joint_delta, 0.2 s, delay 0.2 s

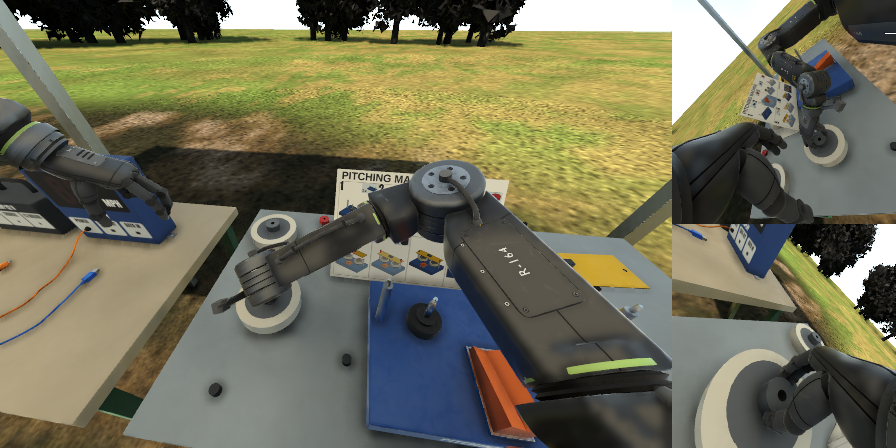R joints 97 4 -109 107 52 -72 99, 446 111 78, 0 0 -100, 97 26 0, 35, tips 13 14 105, 20 62 105, 5 62 105, -8 34 52, -18 33 47. L joints 140 63 -126 94 141 -77 -56, 464 280 309, 0 0 -100, -17 99 0, 70, tips 13 2 104, 20 -81 105, 5 -80 105, -8 -34 56, -18 -33 50. Torso joints 647. Base. Camera 138 -8 544, 74 -10 -66, -13 -99 0

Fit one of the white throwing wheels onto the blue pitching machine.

R599681562667602577292485t502529492i498484496m499485495r500500497l500501497 L500501500501499500500499t500500500i500500500m500500500r500500499l500500500 B500500500
